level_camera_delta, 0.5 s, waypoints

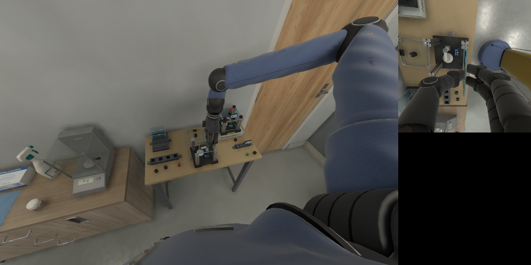R 54 610 477, -7 100 -7, 25 -5 -97, 0, tips 0 -9 176, 15 11 177, -15 11 178. Base. Head -14 48. Camera 857, 0 75 67, 100 0 0

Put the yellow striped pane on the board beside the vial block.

R492507498503500491500t500517492i500486494m500485493 E500500
